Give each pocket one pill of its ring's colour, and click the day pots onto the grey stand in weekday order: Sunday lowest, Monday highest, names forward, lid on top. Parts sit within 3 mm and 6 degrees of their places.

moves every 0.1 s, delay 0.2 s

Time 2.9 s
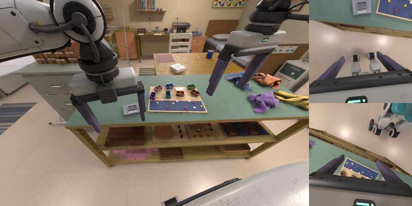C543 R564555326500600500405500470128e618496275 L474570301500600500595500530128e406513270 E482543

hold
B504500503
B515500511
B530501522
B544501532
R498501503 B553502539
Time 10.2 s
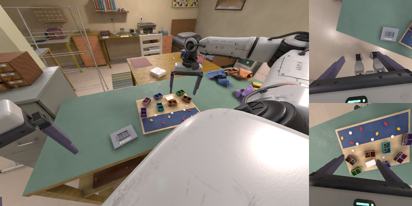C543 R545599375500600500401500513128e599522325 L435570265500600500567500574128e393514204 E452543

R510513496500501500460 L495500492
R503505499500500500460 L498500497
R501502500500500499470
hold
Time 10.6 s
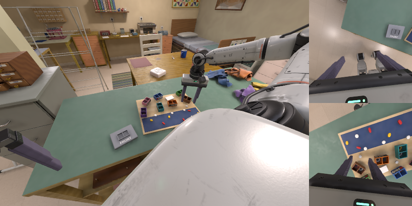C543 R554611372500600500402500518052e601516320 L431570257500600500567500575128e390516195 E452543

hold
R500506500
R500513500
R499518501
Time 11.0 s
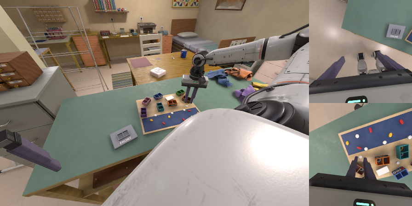C543 R554611372500600500402500518022e601516320 L430570257500600500567500575128e390516195 E452543

R499520500
R500516500
R500510500
R500504500
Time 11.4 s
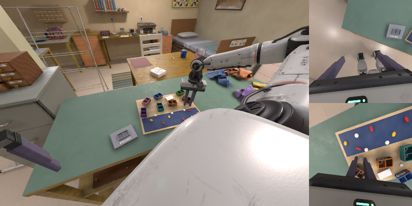C543 R554618372500600500402500518022e600519322 L430570257500600500567500575128e390516195 E452543

hold
hold
R500500500500500500489
hold
hold
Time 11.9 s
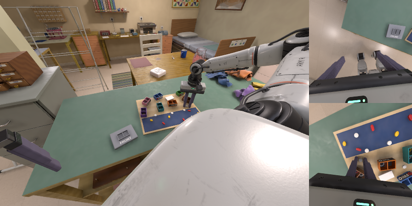C543 R554621372501600500402500518022e600520323 L430570257500600500567500575128e390516195 E452543

hold
hold
hold
R499497500500500500497
R496491501
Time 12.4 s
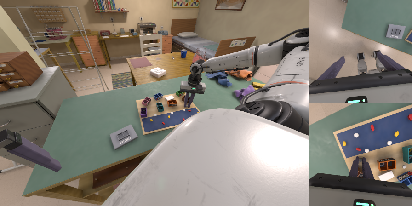C543 R554621372501600500402500518014e600520323 L430570257500600500567500575128e390516195 E452543

R490483502
R482475504
R475478505
R471488505
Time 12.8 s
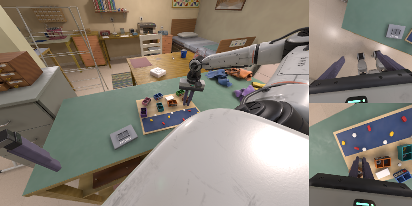C543 R551615372501600500402500518014e600519323 L430570257500600500567500575128e390516195 E452543

R470498505
R472504505
R479506504
R487506503
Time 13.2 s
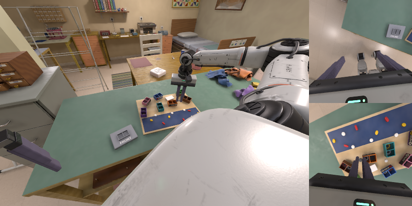C543 R540611374501600500402501518014e597528328 L430570257500600500567500575128e390516195 E452543

R494504502
hold
R500500500500500501500
hold
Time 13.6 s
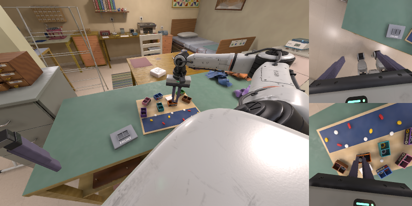C543 R534613376501600500402501518014e593535332 L430570257500600500567500575128e390516195 E452543

hold
R500500500500500500512
hold
hold
hold
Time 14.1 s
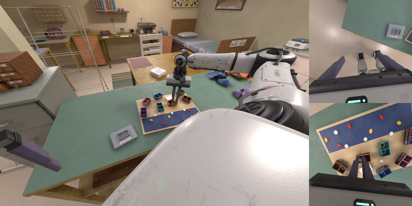C543 R534613376500600500402500518014e594535332 L430570257500600500567500575128e390516195 E452543

hold
hold
R499498498
R498495495
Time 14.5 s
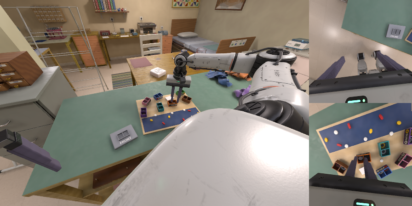C543 R534613376500600500402500518026e594535332 L430570257500600500567500575128e390516195 E452543

R496494486
R493496473
R490499465
R490499463
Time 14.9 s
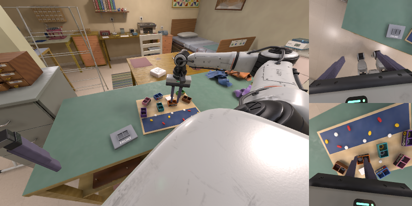C543 R533611373500600500402500518026e594533331 L430570257500600500567500575128e390516195 E452543

R492500470
R495500481
R497500491
hold
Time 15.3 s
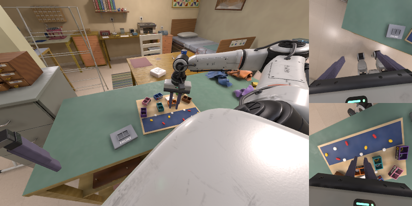C543 R529611358500600501402500518026e596529329 L430570257500600500567500575128e390516195 E452543

hold
hold
R500506500
R500513500
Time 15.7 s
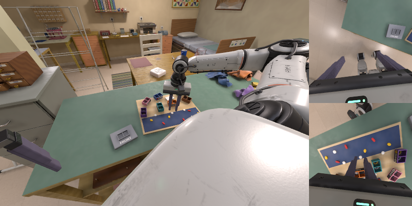C543 R528611356500600500402500518026e596528329 L430570257500600500567500575128e390516195 E452543

R501518500
R501519500
R500515500
R499509501
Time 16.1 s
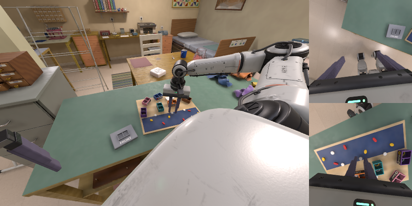C543 R528617356500600500402500518026e596530329 L430570257500600500567500575128e390516195 E452543

R500504500
hold
hold
R500500501500501500486
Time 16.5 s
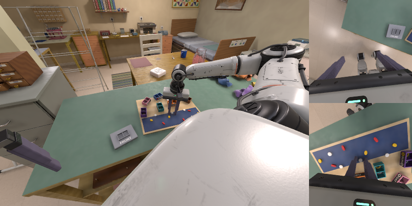C543 R528620356500600500402500518026e595531330 L430570257500600500567500575128e390516195 E452543

hold
R500500500500500500500
hold
R500499500
R500494500500500500497
